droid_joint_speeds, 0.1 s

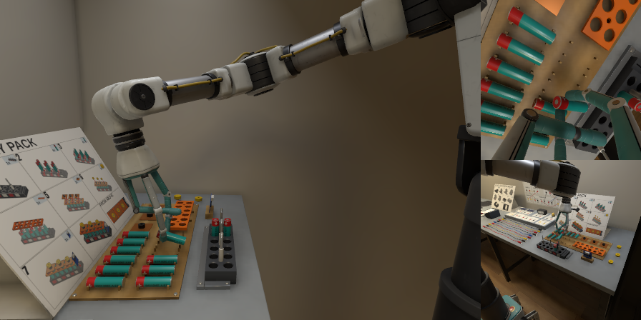R joints 66 41 -86 87 84 -90 -134, 534 -250 59, -27 -1 -96, -96 -1 27, 43, tips 0 53 154, 13 6 202, -14 7 202. Torso joints 519. Base. Camera 405 304 351, -8 -98 -21, -100 7 5

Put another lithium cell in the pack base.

[-0.39, 0.68, -0.16, 1.34, -1.44, 0.66, 0.95, 0.84, 0.000, 0.000, 0.000, 0.000, 0.000, 0.000, 0.000, 0.000, 0.000, 0.000, 0.000, 0.000, 0.00]
